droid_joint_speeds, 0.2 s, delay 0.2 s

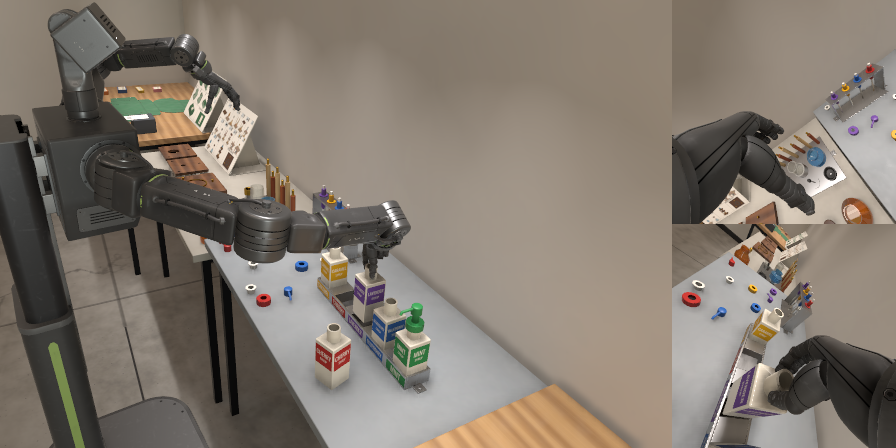R joints 79 61 -89 65 123 -64 -70, 566 -378 178, 0 -1 -100, 44 90 -1, 22, tips 12 21 104, 20 55 105, 4 56 105, -9 35 47, -18 34 43. L joints 150 69 -130 117 89 -70 45, 482 302 415, 0 0 -100, -100 0 0, 81, tips 13 10 103, 18 -89 104, 3 -90 105, -11 -90 102, -24 -88 86. Torso joints 760. Base. Camera -93 -1189 829, 50 74 -45, 84 -55 4

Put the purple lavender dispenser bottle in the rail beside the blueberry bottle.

[-0.13, -0.06, 0.02, -0.09, 0.02, 0.08, -0.10, 0.91, 0.000, 0.000, 0.000, 0.000, 0.000, 0.000, 0.000, 0.000, 0.000, 0.000, 0.000, 0.000, 0.000, 0.000, 0.000, 0.00, 0.00, 0.00, 0.00, 0.00, 0.00, 0.00, 0.00, 0.000, 0.000, 0.000, 0.000, 0.000, 0.000, 0.000, 0.000, 0.000, 0.000, 0.000, 0.000, 0.000, 0.000, 0.000, 0.000, 0.000, 0.000, 0.00]
